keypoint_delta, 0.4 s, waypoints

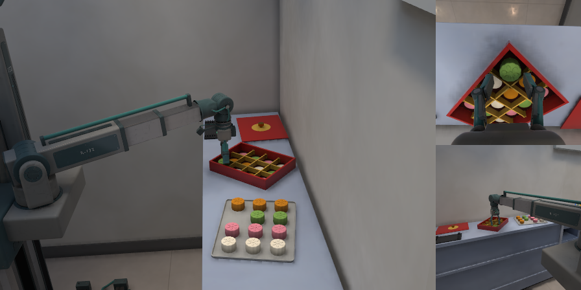R -25 879 1698, 0 100 0, -9 0 100, 58. Base. Camera 938, -3 44 90, 100 6 0

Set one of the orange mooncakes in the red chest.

R521472349491499504510500496 B500500500
